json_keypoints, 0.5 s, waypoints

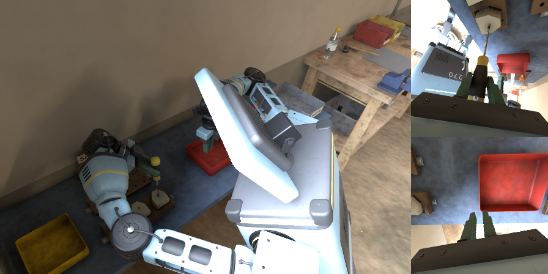R 361 -220 155, 0 0 -100, -30 -95 0, 15. L 481 2 219, -69 -37 -62, 47 -88 0, 33. Base. Camera 167 576 973, 19 -71 -68, -95 -32 7
{"right": {"points": [361.1, -219.9, 275.1, 366.6, -203.1, 155.1, 355.9, -236.7, 155.1]}, "left": {"points": [563.3, 46.3, 293.4, 493.1, -21.4, 218.6, 468.2, 24.9, 218.6]}, "base": [0.0, 0.0, 0.000]}

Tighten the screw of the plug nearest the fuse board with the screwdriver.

{"right": {"points": [361.4, -220.1, 275.0, 366.9, -203.3, 155.1, 356.2, -236.9, 155.0]}, "left": {"points": [566.6, 34.4, 289.8, 482.9, -8.6, 214.7, 475.8, 10.3, 214.6]}, "base": [0.0, -0.3, 0.000]}
